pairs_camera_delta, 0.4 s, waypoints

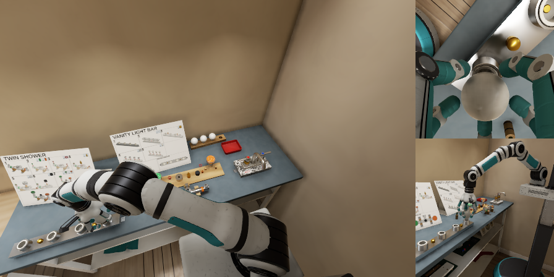R -510 375 762, 0 69 72, -9 -72 69, 60, tips 0 -38 146, 36 -12 147, 22 30 146, -22 30 146, -36 -12 147. Base. Camera 910, 0 -69 -72

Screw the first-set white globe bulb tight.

position x=+0 y=-1 z=+0 rotation rx=+0.1 ry=-34.3 rz=-35.7 grip=-1 thumb thumb_x=+0 thumb_y=+0 thumb_z=+0 index index_x=+0 index_y=+0 index_z=+0 middle middle_x=+0 middle_y=+0 middle_z=-1 ring ring_x=+0 ring_y=+1 ring_z=-1 little little_x=+0 little_y=+0 little_z=+0 | base forward=+0 left=+0 turn_left=+0.0
